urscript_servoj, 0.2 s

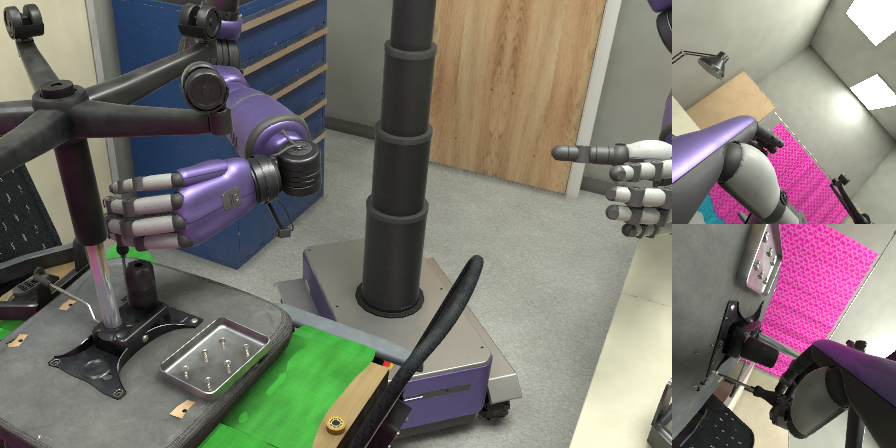R joints -9 17 -12 99 -71 -93 16, 444 -719 907, -44 -88 -19, 88 -47 10, 26, tips 26 56 217, 37 107 220, 8 109 219, -22 104 212, -48 107 191. L joints 33 27 -58 71 -1 41 126, 753 12 1080, -18 -98 10, -96 15 -24, 168, tips 26 18 216, 37 -182 218, 7 -183 219, -22 -184 213, -49 -181 180. Torso joints 687. Camera 1647 -705 1605, -81 26 -52, 29 96 2
servoj([-0.1590, 0.2908, -0.2029, 1.7263, -1.2336, -1.6259, 0.2813]) # right
rq_move(215) # right
set_thumb([0.026, 0.056, 0.217]) # right
set_index([0.037, 0.107, 0.220]) # right
set_middle([0.008, 0.109, 0.219]) # right
set_ring([-0.022, 0.104, 0.212]) # right
set_little([-0.048, 0.107, 0.191]) # right
servoj([0.5802, 0.4791, -1.0118, 1.2383, -0.0157, 0.7082, 2.1955]) # left
rq_move(0) # left
set_thumb([0.026, 0.018, 0.216]) # left
set_index([0.037, -0.182, 0.218]) # left
set_middle([0.007, -0.183, 0.219]) # left
set_ring([-0.022, -0.184, 0.213]) # left
set_little([-0.049, -0.181, 0.180]) # left
set_torso([0.687])

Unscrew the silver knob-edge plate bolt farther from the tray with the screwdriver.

servoj([-0.1590, 0.2910, -0.2020, 1.7239, -1.2299, -1.6237, 0.2822]) # right
rq_move(237) # right
set_thumb([0.028, 0.084, 0.208]) # right
set_index([0.036, 0.087, 0.213]) # right
set_middle([0.008, 0.103, 0.217]) # right
set_ring([-0.021, 0.101, 0.211]) # right
